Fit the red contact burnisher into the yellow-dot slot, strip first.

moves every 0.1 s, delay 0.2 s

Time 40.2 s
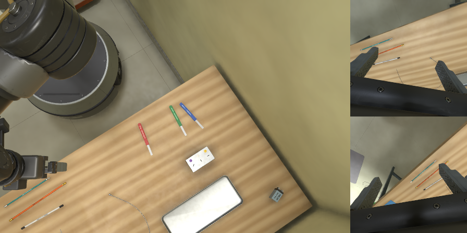C580 R374680260500600500600500501110e323590299 L416680252500600500600500501110e455595298

hold
R500498500 L500498500
R500492500e500492500 L500492500e500492500
R500484500e500484500 L500484500e500484500
R500476500e500477500 L499476501e500477500
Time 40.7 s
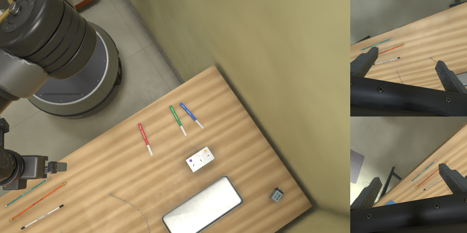C580 R374680260500600500600500501110e323590299 L416680252500600500600500501110e455594298

R499472501e500474501 L499472501e500475501
R499472501e500474502 L500471500e500474501
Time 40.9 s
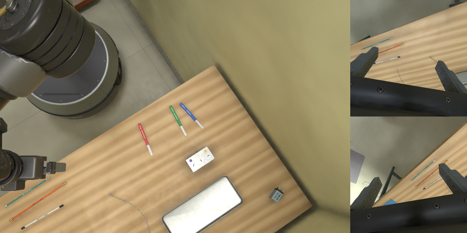C580 R374677260500600500600500501110e323587299 L416677252500600500600500501110e455592298

R500475500e500476501 L500475500e500476501
R500478500e500478500 L500478500e500478500
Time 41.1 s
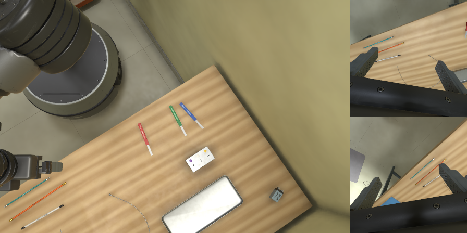C580 R374671260500600500600500501110e323582299 L416671252500600500600500501110e455587298

R500477500e500477500 L500477500e500477500
R500478500e500477500 L500478500e500477500
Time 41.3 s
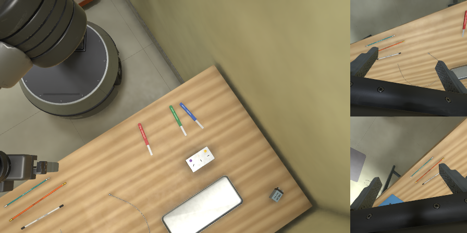C580 R374666260500600500600500501110e323577299 L416666252500600500600500501110e454582298

R500476500e500477500 L500477501e500477500
R500477500e500478500 L500477501e500477500
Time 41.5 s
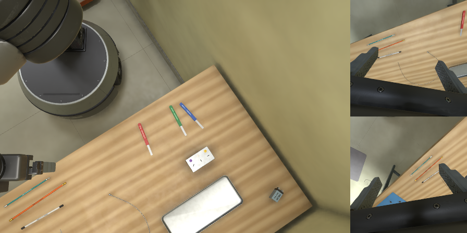C580 R374663260500600500600500501110e323573299 L416663252500600500600500501110e454577298

R500477501e500478500 L500477500e500477500
R500482500e500480498 L500481500e500480499
